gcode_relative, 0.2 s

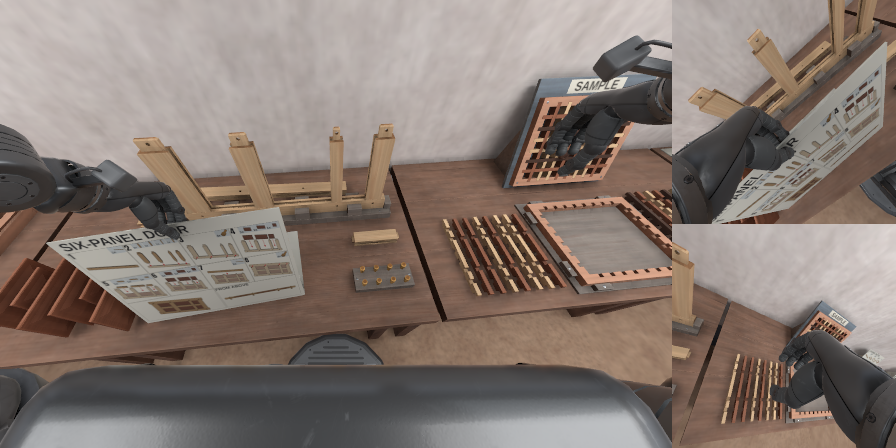R 375 -388 427, 0 -5 -100, 97 -26 1, 40, tips 15 19 124, 21 74 126, 4 75 126, -12 75 121, -28 77 109. L 299 310 316, -21 -7 -98, -98 6 20, 0, tips 16 -41 124, 23 -55 125, 3 -51 125, -12 -48 121, -28 -49 109. Base. Head 0 55. Camera 61 -1 676, 58 0 -82, 0 -100 0

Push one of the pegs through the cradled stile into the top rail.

T1 G91 G1 X15.9 Y34.1 Z-28.3 A-4.5 B0.2 C4.2 S40.1
T2 G91 G1 X28.0 Y17.6 Z32.7 A-3.0 B-2.9 C1.1 S0.2
